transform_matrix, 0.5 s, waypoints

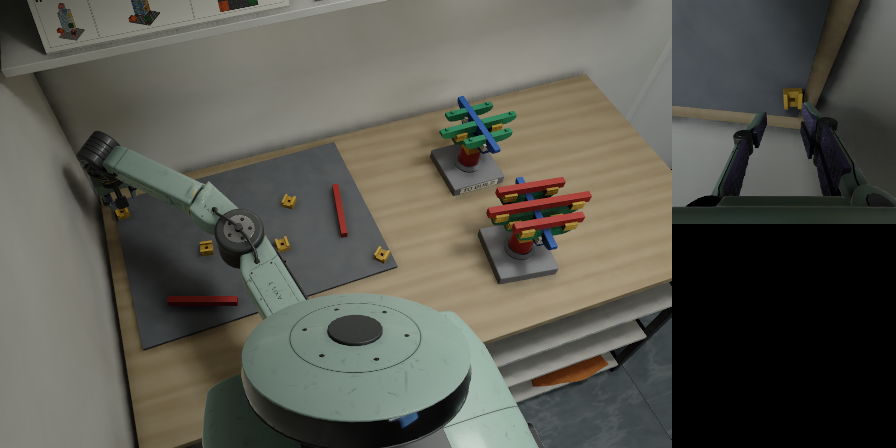R 931 306 88, 31 4 -95, -15 99 -1, 44. Base. Camera -95 116 1250, 55 -20 -81, -33 -95 1
matrix: -0.939 -0.150 0.309 0.931 -0.144 0.989 0.041 0.306 -0.312 -0.006 -0.950 0.088; gripper: 0.044
base: 0.000 0.000 0.000

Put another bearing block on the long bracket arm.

matrix: -0.926 -0.209 0.315 0.936 -0.197 0.978 0.069 0.321 -0.322 0.002 -0.947 0.072
